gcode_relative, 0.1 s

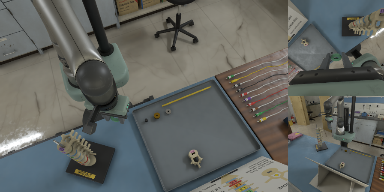R 452 85 316, 0 0 -100, -56 -83 0, 36. Base. Camera 732 114 904, -47 12 -87, 37 92 -7

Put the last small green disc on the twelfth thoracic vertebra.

G91 G1 X2.7 Y-21.0 Z12.3 A0.0 B0.1 C-0.7 S0.0
